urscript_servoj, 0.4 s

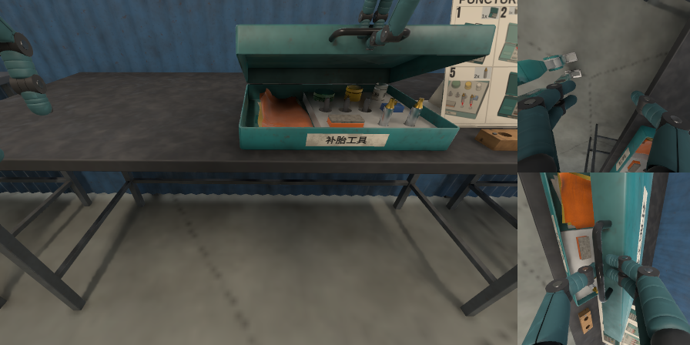R joints 75 91 -67 128 59 -77 88, 470 -373 204, 55 -26 -80, 71 -36 61, 4, tips 0 -11 145, 12 10 147, -12 10 147. L joints 112 48 -100 101 -71 69 58, 434 79 162, -1 0 -100, 98 -20 0, 79, tips 0 49 145, 12 -48 147, -12 -47 147. Torso joints 487. Base. Head -26 37. Camera 186 -38 237, 72 -35 -61, -43 -90 0
servoj([1.3132, 1.5951, -1.1709, 2.2268, 1.0321, -1.3366, 1.5291]) # right
rq_move(246) # right
set_thumb([0.000, -0.011, 0.145]) # right
set_index([0.012, 0.010, 0.147]) # right
set_middle([-0.012, 0.010, 0.147]) # right
servoj([1.9609, 0.8300, -1.7524, 1.7673, -1.2380, 1.2039, 1.0131]) # left
rq_move(95) # left
set_thumb([0.000, 0.049, 0.145]) # left
set_index([0.012, -0.048, 0.147]) # left
set_middle([-0.012, -0.047, 0.147]) # left
set_torso([0.487])
set_base([0.000, 0.000, 0.0000])
set_head([-0.4495, 0.6501])

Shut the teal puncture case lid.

servoj([1.2548, 1.5894, -1.1924, 2.2940, 0.9145, -1.3310, 1.6186]) # right
rq_move(250) # right
set_thumb([0.000, -0.010, 0.145]) # right
rq_move(94) # left
set_middle([-0.012, -0.048, 0.147]) # left
